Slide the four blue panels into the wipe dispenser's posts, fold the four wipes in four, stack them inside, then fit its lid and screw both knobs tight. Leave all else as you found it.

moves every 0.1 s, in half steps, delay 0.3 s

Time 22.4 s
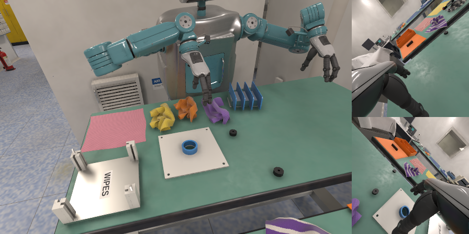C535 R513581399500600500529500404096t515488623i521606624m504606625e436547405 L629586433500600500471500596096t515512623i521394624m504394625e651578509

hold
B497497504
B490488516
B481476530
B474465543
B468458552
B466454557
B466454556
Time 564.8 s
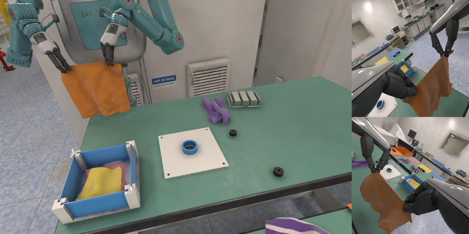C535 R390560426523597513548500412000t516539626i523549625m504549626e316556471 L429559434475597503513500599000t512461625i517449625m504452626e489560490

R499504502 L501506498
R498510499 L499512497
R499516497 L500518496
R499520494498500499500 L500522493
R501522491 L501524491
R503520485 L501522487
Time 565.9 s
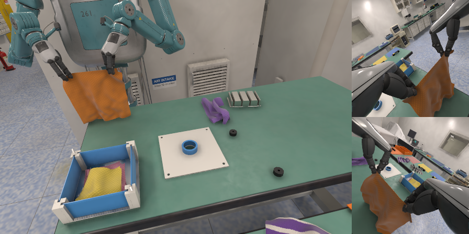C535 R390567422523597512548500412000t516539626i523549625m504549626e315557474 L429567430475597504513500599000t512461625i517449625m504452626e490561493

R507522471492502502500 L505522470493498496500
R505524470491502503500 L505524470492498495500
R505524470491502503500 L504526472492498495500
R505526470489502502500 L504526472492498495500
R507528471490502501500 L505528470492500495500
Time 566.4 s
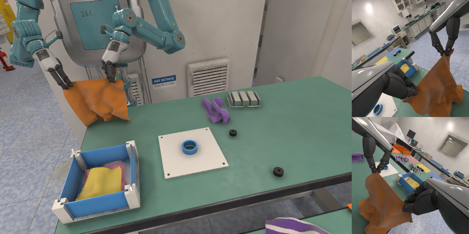C535 R392572415521597508548496412000t516539626i523549625m504549626e317557472 L431572422477597500512503599000t512461625i517450625m504452626e490561492

R507530471490502501500 L505530470492500495500
R507530471490502501500 L507530471492498495500e504498498
R505532470490500501500 L504532472492498495500
R505534470492500502500 L504534472491498496500
R507532471492502502500 L504534472492500497500
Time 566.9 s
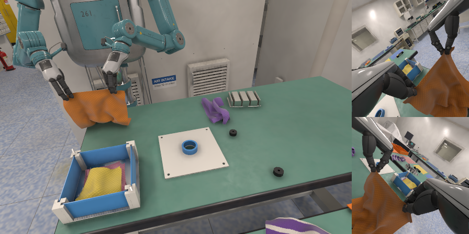C535 R394580406519598498546489412000t516539626i523549625m504549626e320559472 L432580413482598493511510599000t512461625i517450625m504452626e490561492

R507532471490502501500 L506534473492500497500
R506532473490502501500 L507532471492498495500
R505530474492500502500 L505530474493498496500
R504524479493500500500 L502524478492500497500
R504518483494500498500 L501518484
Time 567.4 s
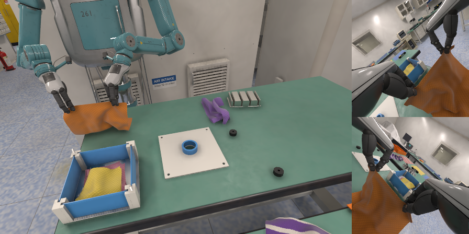C535 R395588398518598490546483413000t516538626i523549625m504549626e323560473 L434589405486598485511516598000t512461625i517450625m504452626e489561492

R502512489496500500500 L501512491
L502504494498500499500
hold
L500500500
hold
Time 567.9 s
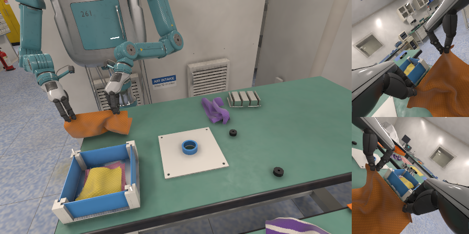C535 R396594394518597486546479414000t516538626i523549625m504549626e325561472 L434594401488598481511520597000t512461625i517450625m504452626e487561491

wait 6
R499504502497502501500 L501504503498500499500
R498508506 L498508506496498500500
R498514511496500500500 L498514511494498498500
R497520515491500499500 L497518515492500497500
R496524521488502500500 L497522519491500496500
R497526527488502500500 L495524523488498497500
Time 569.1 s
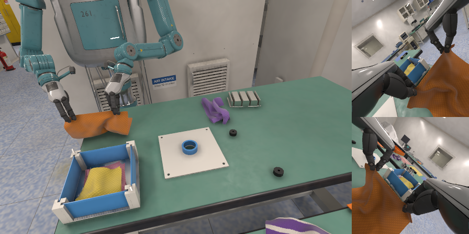C535 R396594394517597484545478414000t516538626i523549625m504549626e325561474 L435595401489597480511522597000t512461625i517450625m504452626e487561492

R496528528488500500500 L495526526488498497500
R494526527488500500500 L495526526489500495500
R495524530491500499500 L494526527491500496500
R494522532491500499500 L493524529489500498500
R494522532491502499500 L493522529491500499500
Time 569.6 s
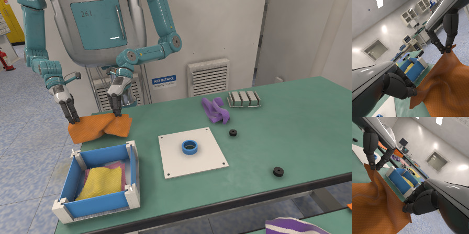C535 R395600399518595475545470416000t516538626i523549625m504549626e325563484 L434600406492595471510530595000t512461625i517450625m504452626e485564501

R494522532492502497500m501492496 L493520529492500497500
R495522530492500497500 L496520528492500497500
R496520528492500497500 L495518526493500500500
R494518527494500498500 L496518524493498500500e493500529
R494518527494500498500 L495518523e493500526
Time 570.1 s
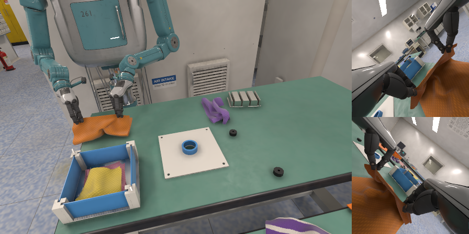C535 R393606407519593467544462418000t516538626i523549625m504548626e325564496 L432606413494593463511538592000t512461625i517450625m504452626e482566511

R495516526 L495518523496500500500
R496516524497500498500 L495514523494500501500
R495514523497500498500 L496514524494500501500
R495516523497500498500 L498516522496500500500
R496514521497500498500 L497514519496500500500i502514494
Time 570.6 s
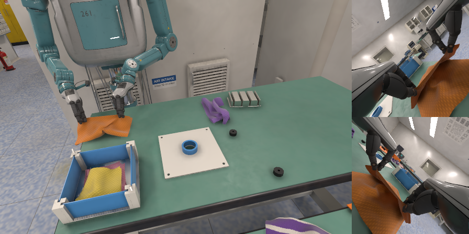C535 R392611414520590462543457421000t516538626i523549625m504548626e327563506 L431611419495590458511543590000t512461625i517450625m504452626e480567519

R498512518497500498500 L496512517
R497508512 L497508512
R497506508 L498506506499500502500
hold
hold
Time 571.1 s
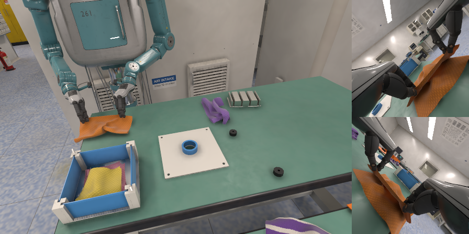C535 R391615420522589459542454422000t516538626i523549625m504548626e328562513 L430615425495589454511546588000t512461625i517450625m504452626e476566526

R500500500
hold
R500500500498500499500
R499500502 L501500503498500499500
R500502504497500498500 L500502504496500500500
R498504506495500497500 L498504506493500500500e495498511
R497506508492500497500 L499506509492500502500e495498511
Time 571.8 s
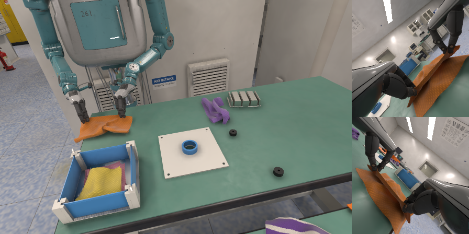C535 R391615421523588459542453422000t516538626i523548625m504548626e329562514 L430615426494588454510547588000t512461625i517450625m504452626e476566527

R496508509491500496500 L500508512490500501500e493498515
R495508511489500495500 L497508512488500500500e492498516
R494510513488500492500 L496508514487500501500e498498511
R495508511488500492500 L497508512487502501500
R496510509489500495500 L498510511490502501500
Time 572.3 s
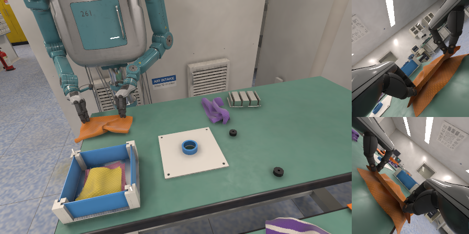C535 R391616422525585454541448425000t516538626i523548625m504548626e332562518 L430616427494585448510552585000t512461625i517450625m504452626e474566530

R496510509491500496500 L496508509490500501500
R496508507493500496500 L497508508492500502500
R496504507495500497500 L498506506492500502500
R497504505497500498500 L498504503
R499504502497500498500 L499502502497500501500
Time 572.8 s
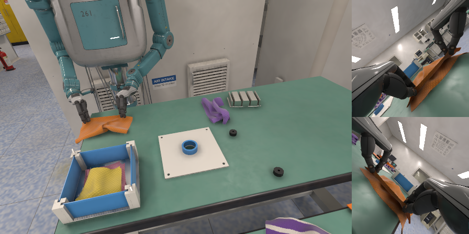C535 R389619425529579446538439431000t516538626i523548625m504548626e337561522 L428618430493579440510561579000t512461625i517450625m504452626e476566531

R500502500
hold
hold
hold
R499500502 L500502504
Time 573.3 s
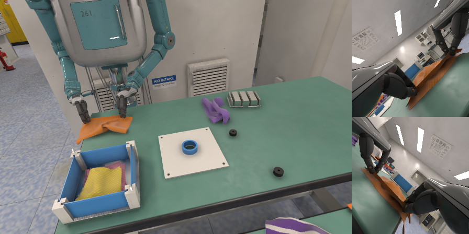C535 R389620426531576443537435433000t516538626i523548625m504548626e338561523 L428619431492577436510564576000t513461625i517450625m504452626e477566529

R498500503 L499502509
L500502512
R500500504 L499500509
L498500506
hold
hold
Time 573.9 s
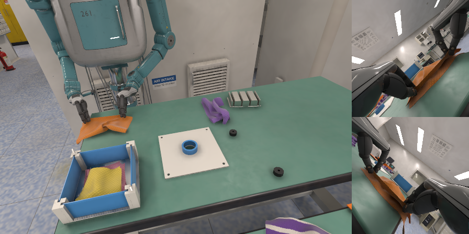C535 R389619426531576443537435433000t516538626i523548625m504548626e338561523 L428619432492577436510564576000t513461625i517450625m504452626e478566530

hold
R498498499502498501500 L501498498
R498496499t501519493i497492497m500497497 L501496498t504483494i503510496m500502498
R500494500t500504497i499506501m500508500 L500494500t503498498i503498500m500491500
Rt499491499i499516501m500516500 Lt502510499i502485501m500483500
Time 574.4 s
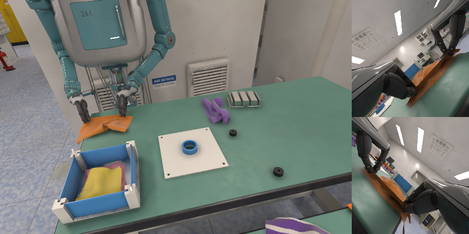C535 R389619427531576443537436433000t516538626i523548625m504548626e338561524 L428619433492577436510564576000t513461625i517450625m504452626e478566530

R501494503t500488499i500518501m500514500 L501496503t501513499i501483500
R500494504t500486499i500517499m500513499 L500496504t501514500i501484499m500487500
R498496506t500493500i500508499m500507500 L498494506t500507500i501493499m500494500
R496496509t500498500 L499494509t500502500
R494494513 L500494514
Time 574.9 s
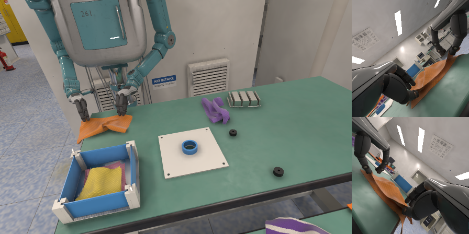C535 R389618427531577444537436433017t515530625i521563626m504562625e337561524 L428618433492577436510564576018t515470624i520436626m504437625e478565531

R492492516 L500494519
R491492521 L499492523i500501500
R489488524 L500488526
R489486528 L500486529
R489482528 L502482530e504490531
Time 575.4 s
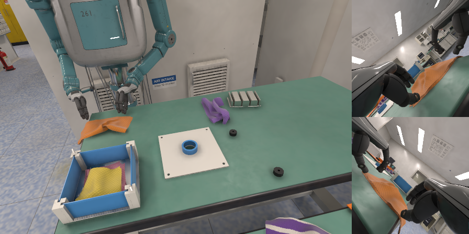C535 R387616430531577444538436433027t515526625i521568625m504568625e335559527 L428617437492577436510564576027t515474624i521432625m504433625e478565534

R490480527 L500480529e503488533
R489480524 L500480526e503488528
R490482520 L502482523
R493484515 L502484518
R495490508 L501490510
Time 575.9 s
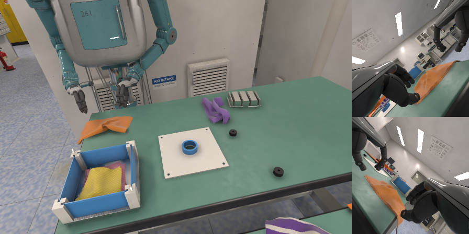C535 R384612437531577444537436433027t515526625i521568625m504568625e332555533 L428612444492577436510564576026t515474624i521433625m504433625e480562541

R498496503
hold
hold
R498498496503498502500t500495500i500504500m500505500 L500498496503500499500t500506500i500493500m500493500
R497494491507496504500t500490500i500510500m500510500 L501494491507500500500t500512500i500488500m500488500
R492488483512492508500t500486500i500513500m500513500 L504490483513500499500
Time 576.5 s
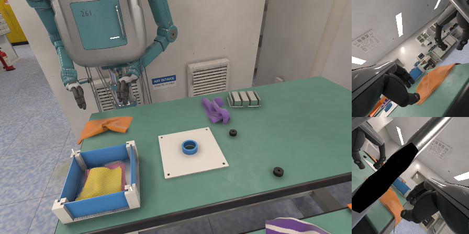C535 R383609440531577444538436433027t515526625i521568625m504568625e331552537 L428609448492577436510564576026t515474624i521433625m504433625e481560545

R491484477516490513500i500510500m500510500 L506484476516498498500
R488480471519486515500 L507478467520498499500e485508490
R487478468524484515500 L508476462524500496500e515516462
R486478467525484516500 L506476461527502496500
R486478467524484518500 L505478463528502497500
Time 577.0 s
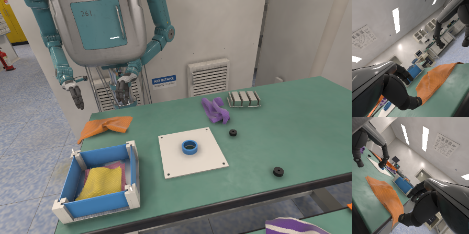C535 R382607437529583452545444430051t515514625i521580626m504580626e320552531 L429608444493582443510558581049t515485624i521421625m504421625e476560547

R486480470519480515500e423456369 L505480467525502497500
R487484472516478508500 L502482471523500498500
R487492475511474502500 L502486475520500499500
R491498477503472495500 L501490479516500498500
R494500480499470490500 L500492481513500499500
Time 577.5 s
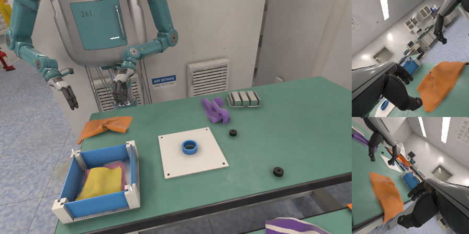C535 R378602429522594474562466429055t515512625i521582626m504582626e296546500 L431602435495593462511538592050t515486624i521421625m504421625e482564533

R498502482497468486500 L498494484512500500500
R496502481495470485500 L498496484510498499500
R494502480494472487500 L500496486508498498500
R496502481494470487500 L500494486510500499500
R496504481497468486500 L498494484510500499500
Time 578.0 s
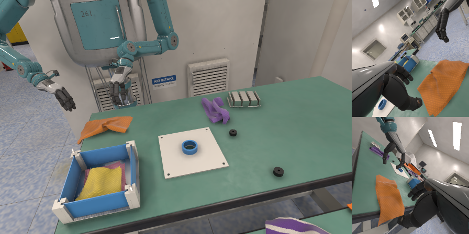C535 R376601424531594483577465447055t515512625i521582626m504582626e287532477 L431599430496597476512524596050t515486624i521421625m504421625e482566522

R496504481497468486500 L498496484510500499500e498500466
R496504483497468486500 L498496484511500498500e503498462
R496506483496466488500 L500496486511500498500e501498462
R498506482494466487500 L498494484510500499500e495498468
R499504480495468485500 L498496484510498499500e496498466
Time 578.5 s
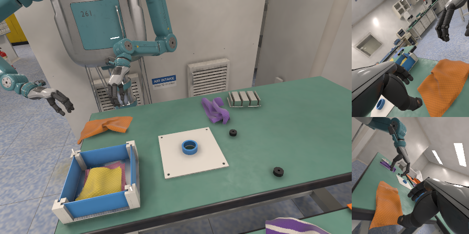C535 R376602419547588489583452470055t515512625i521582626m504582626e290522457 L431598427498599485511516598050t515486624i521421625m504421625e480567514

R499504480497468486500 L500496486510498499500e500496464
R498504482496470488500 L500496486510500499500e504494464
R498502484497474491500 L499494487508500498500e506492466
R500502488498482492500 L499496490506500499500e508492472
R501502491499488494500 L499498494504500500500e511494479
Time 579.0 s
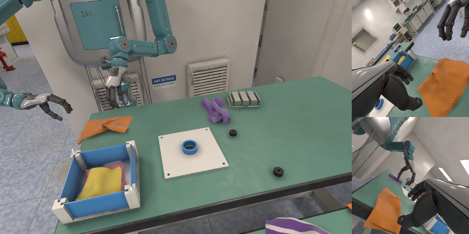C535 R375603414559581502581441498055t515512625i521582626m504582626e300525447 L430597423499600494511506599050t515486624i521421625m504421625e480566505

Le509496487
R501500498498498499500 L501500498
hold
hold
hold
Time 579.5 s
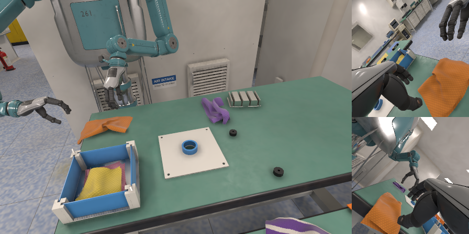C535 R375603412563577510576436511055t515512625i521582626m504582625e308528442 L430597421500600499511501599050t515486624i521421625m504421625e482564498

R500506500e496516509 L500508500e490510508
R500522500e492538516 L499522502e479528515
R499540502e492556516 L499538502e471546519
R500552500e497564512 L500550500e470554521
R500554500e500564512 L501554498e472552518
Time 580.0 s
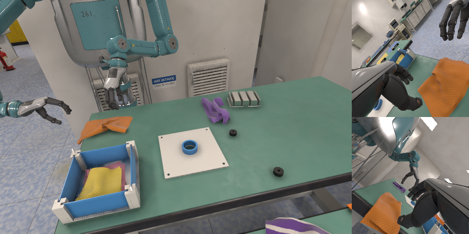C535 R375604412564577509576436512055t515512625i521582626m504582626e308530442 L430598421499600499511501599050t515486624i521421625m504421625e481565499

R500548500e499560509 L500548500e476548515
R500540500e495552508 L501540503e478546512
R500532500e488546507 L500532500e477546509
R500520500e485538509 L500522500e474540507
Re490520508 Le480522506
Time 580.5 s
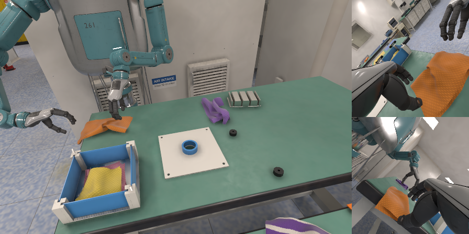C535 R375617412563577509576436511055t515512625i521582626m504582626e307545446 L430610421499600500511501599050t515486624i521421625m504421625e474578504

L500500500
hold
hold
hold
L500504500
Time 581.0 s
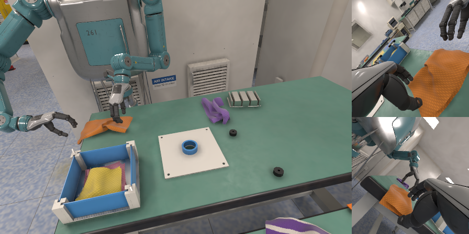C535 R375620412563577509576436511055t515512625i521582626m504582626e304553448 L430614421499600499511501599050t515486624i521421625m504421625e469585506

L500508500e513500494
L500516500e520498491
L501520498501500498500e520498491
L500522500e516498494
L500522500e516498494
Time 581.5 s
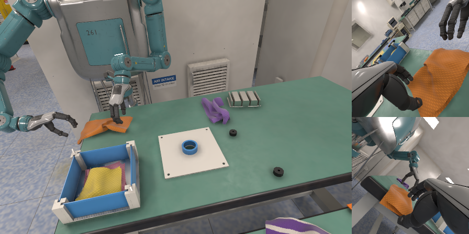C535 R375620412563577509576436511055t515512625i521582626m504582626e304553448 L430615421500600499511501599050t515486624i521421625m504421625e470585505

L500518500e516498494
L501512498e515498491
hold
hold
hold
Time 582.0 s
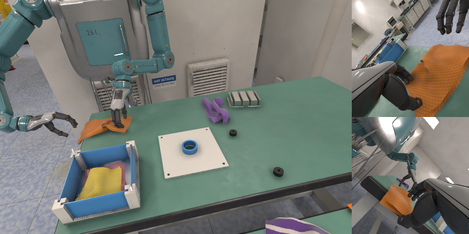C535 R375620412563577509576436511055t515512625i521582626m504582626e304553448 L430620421500600500511500599050t515486624i521421625m504421625e475585504

hold
L499502502
L499504502
L500504500
L503504499502498501500
L504504500502496501500
L506504502500494500500
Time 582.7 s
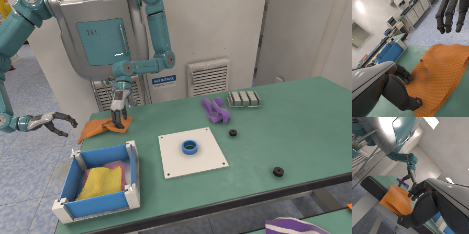C535 R375620412563577509576436511055t515512625i521582626m504582626e304553448 L430621421500600500511500599050t515486624i521421625m504421625e476584503

L508502503500490500500
L512502503500486500500
L514504504500484500500
L514504504500484500500
L512502503500484500500
